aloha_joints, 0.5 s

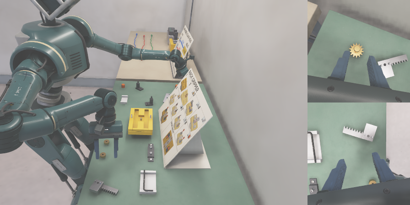R joints 46 84 -59 136 -112 96 131, 296 -370 116, 0 -27 -96, -98 -17 4, 52. L joints 58 28 -43 54 -145 63 24, 706 331 77, 55 11 -83, 15 -99 -3, 36. Torso joints 421. Base. Camera 435 -957 705, 3 85 -53, 100 -1 5
[1.004, 0.483, -0.758, 0.947, -2.530, 1.108, 0.418, 0.32, 0.806, 1.464, -1.023, 2.370, -1.948, 1.684, 2.282, 0.48, 0.421, 0.000, 0.000, 0.000]

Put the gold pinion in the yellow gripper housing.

[1.004, 0.483, -0.758, 0.948, -2.530, 1.108, 0.418, 0.32, 0.736, 1.439, -1.066, 2.316, -2.020, 1.743, 2.625, 0.48, 0.421, 0.000, 0.000, 0.000]
